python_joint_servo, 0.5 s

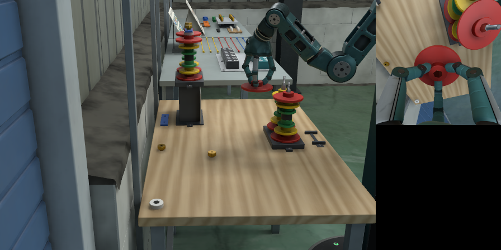R joints 57 24 111 -23 -101 -154, 286 -388 259, 1 0 -100, 6 100 0, 33, tips 0 -26 152, 21 12 152, -22 12 152. Torso joints 752. Base. Camera 1523 496 650, -67 -66 -35, -70 71 -1
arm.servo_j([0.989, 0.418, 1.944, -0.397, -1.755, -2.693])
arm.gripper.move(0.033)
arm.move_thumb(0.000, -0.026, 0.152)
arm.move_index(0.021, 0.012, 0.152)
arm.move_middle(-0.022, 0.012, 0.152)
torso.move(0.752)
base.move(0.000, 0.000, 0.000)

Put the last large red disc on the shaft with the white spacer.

arm.servo_j([1.307, 0.395, 2.124, -0.450, -1.914, -2.741])
arm.gripper.move(0.019)
arm.move_thumb(0.000, -0.013, 0.148)
arm.move_index(0.006, 0.004, 0.145)
arm.move_middle(-0.006, 0.003, 0.144)
